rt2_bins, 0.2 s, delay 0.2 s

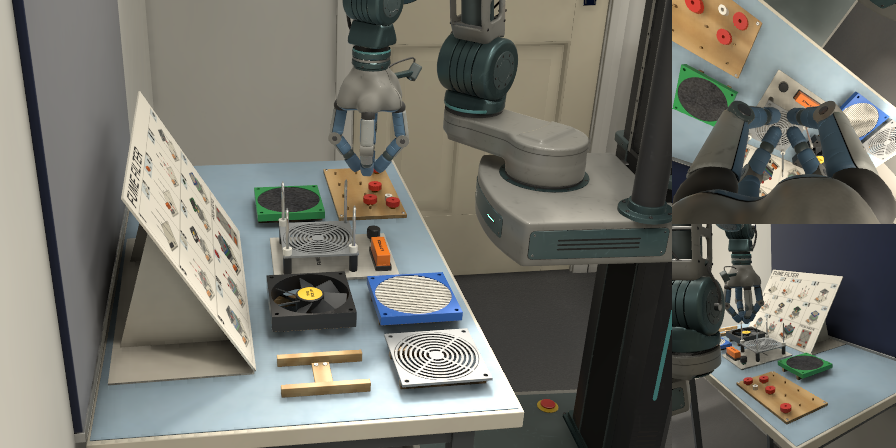R 388 88 159, 0 1 -100, 17 99 1, 19, tips 0 -20 157, 19 0 157, 0 18 157, -18 0 157. Base. Camera 564 1417 696, -8 -90 -44, -100 9 1

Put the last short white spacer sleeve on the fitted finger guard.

0 115 91 113 128 128 107 222 128 128 128 128 128 128 128 128 128 128 128 128 128 128 128
